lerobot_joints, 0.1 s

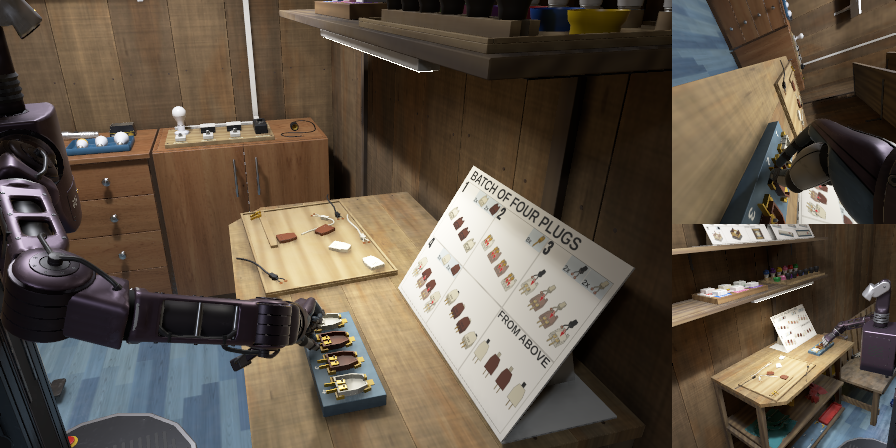R joints 40 79 -60 81 145 -46 -123, 479 -381 43, 53 6 -84, 17 97 18, 0, tips 13 31 105, 13 48 105, 6 37 62, -8 34 55, -18 33 50. Torso joints 621. Base. Camera 270 -1044 587, 33 85 -42, 93 -37 -2
{"j1.pos": 40.3, "j2.pos": 78.7, "j3.pos": -60.1, "j4.pos": 80.7, "j5.pos": 145.1, "j6.pos": -46.0, "j7.pos": -123.3, "grip.pos": 0, "thumb_x.pos": 12.9, "thumb_y.pos": 30.5, "thumb_z.pos": 104.7, "index_x.pos": 13.4, "index_y.pos": 48.0, "index_z.pos": 105.3, "middle_x.pos": 5.7, "middle_y.pos": 36.6, "middle_z.pos": 61.7, "ring_x.pos": -8.3, "ring_y.pos": 33.8, "ring_z.pos": 55.0, "little_x.pos": -18.0, "little_y.pos": 32.9, "little_z.pos": 49.9, "t1.pos": 621.3, "forward.pos": 0.0, "left.pos": 0.0, "turn_left.pos": 0.0}

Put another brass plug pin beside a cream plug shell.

{"j1.pos": 40.8, "j2.pos": 79.3, "j3.pos": -59.9, "j4.pos": 81.5, "j5.pos": 144.6, "j6.pos": -46.1, "j7.pos": -122.2, "grip.pos": 0, "thumb_x.pos": 12.8, "thumb_y.pos": 30.0, "thumb_z.pos": 105.1, "index_x.pos": 13.5, "index_y.pos": 48.2, "index_z.pos": 105.3, "middle_x.pos": 4.7, "middle_y.pos": 36.6, "middle_z.pos": 62.7, "ring_x.pos": -8.3, "ring_y.pos": 33.8, "ring_z.pos": 55.1, "little_x.pos": -17.8, "little_y.pos": 32.9, "little_z.pos": 50.1, "t1.pos": 621.3, "forward.pos": -0.1, "left.pos": -0.1, "turn_left.pos": 0.0}
